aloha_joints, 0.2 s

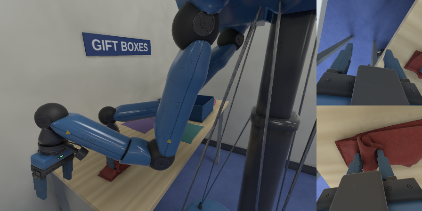R joints -56 42 49 0 -91 53, 409 272 36, 0 0 -100, 6 -100 0, 36. L joints 41 10 114 -1 -113 -25, 402 497 113, 14 14 -98, 28 -96 -10, 70. Torso joints 672. Base. Camera -75 598 471, 56 -77 -31, -82 -58 -4
[0.709, 0.176, 1.987, -0.019, -1.968, -0.443, 0.75, -0.978, 0.729, 0.860, -0.002, -1.587, 0.918, 0.39, 0.672, 0.000, 0.000, 0.000]

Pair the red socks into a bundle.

[0.709, 0.176, 1.987, -0.019, -1.968, -0.443, 0.75, -0.985, 0.752, 0.820, -0.003, -1.571, 0.928, 0.51, 0.672, 0.000, 0.000, 0.000]
